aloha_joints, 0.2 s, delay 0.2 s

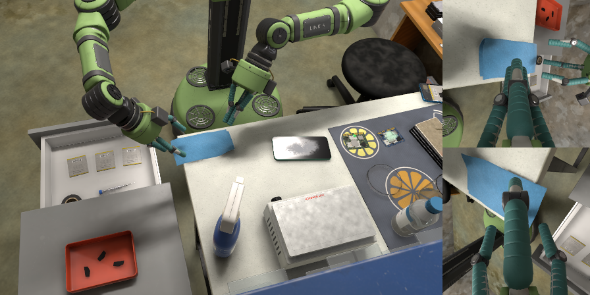R joints 76 58 -74 62 118 -83 -48, 551 -329 301, 9 59 -80, 76 -55 -33, 72. L joints 86 4 -89 88 55 -55 136, 540 -189 350, 48 -54 -69, 46 -51 72, 2. Torso joints 561. Camera 1010 -369 1051, -48 17 -86, 25 97 5
[1.501, 0.076, -1.554, 1.542, 0.957, -0.954, 2.373, 0.02, 1.320, 1.007, -1.293, 1.085, 2.059, -1.441, -0.830, 0.71, 0.561]

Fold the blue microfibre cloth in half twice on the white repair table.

[1.502, 0.077, -1.554, 1.543, 0.957, -0.954, 2.373, 0.00, 1.251, 1.005, -1.226, 0.940, 2.195, -1.532, -1.062, 0.71, 0.561]
